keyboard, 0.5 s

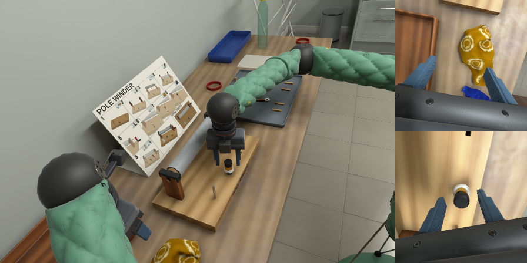R 11 642 619, 0 100 0, 99 0 -14, 54. L -208 475 308, 2 96 28, 87 12 -47, 82. Base. Camera 732, -9 63 77, 99 13 0

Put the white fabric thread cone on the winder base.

R> d3 r23 w7
